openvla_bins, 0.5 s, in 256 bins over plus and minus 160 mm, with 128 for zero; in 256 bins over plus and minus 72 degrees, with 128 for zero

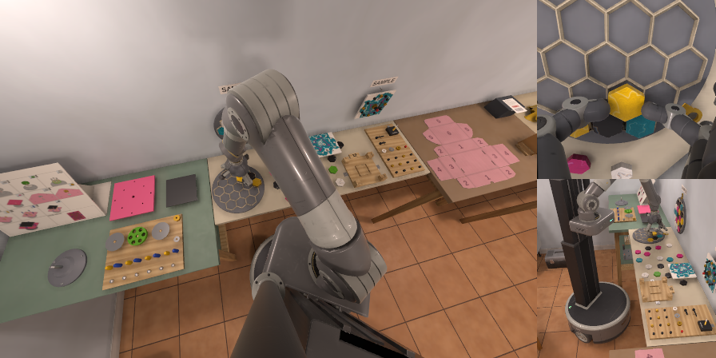R -146 -11 937, -4 40 91, -69 -67 27, 36, tips 0 -31 158, 30 111 168, 0 28 160, -30 111 168. Base. Head 19 64. Camera 878, 0 -43 -90

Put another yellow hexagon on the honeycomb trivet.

129 131 136 128 128 128 35 128 128 128 128 128 128 128 128 128 128 128 128 128 128 128 128 128
